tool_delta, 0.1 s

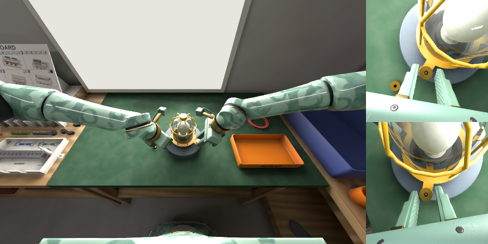R 73 455 291, -42 90 8, 17 -1 99, 29. L -71 456 292, 27 90 34, 76 1 -65, 29. Base. Head 0 49. Camera 527, 0 75 66, 100 0 0

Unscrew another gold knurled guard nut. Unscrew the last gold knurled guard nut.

R501499501484500534500 L501498500483500533500 B500500500
